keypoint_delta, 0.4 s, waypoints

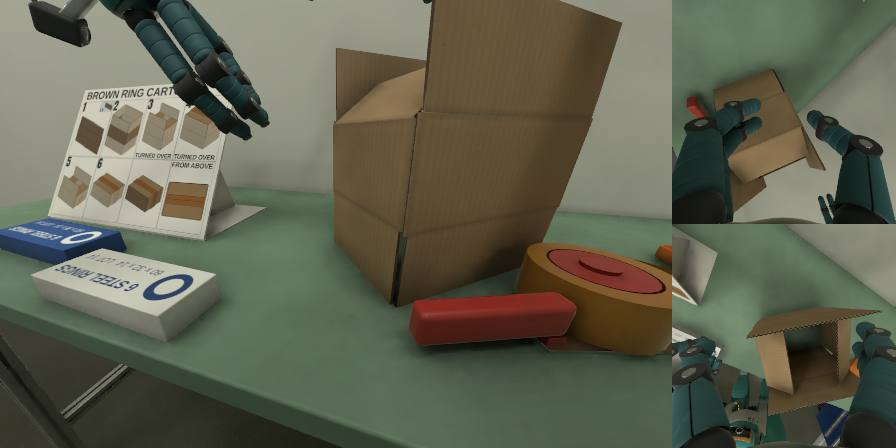R 51 -166 374, 6 98 20, 96 -11 26, 126, tips 0 -85 139, 12 83 141, -12 84 140. L -95 -27 270, 48 75 45, -22 -40 89, 50, tips 0 35 146, 12 -33 147, -12 -33 147. Base. Head -8 22. Camera 173, 0 37 93, 100 0 0

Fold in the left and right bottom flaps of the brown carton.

R589498512469483502480526451t500509506i500489506m500489506 L513512493501497507506503491t500504500i500495500m500495500 B500500500
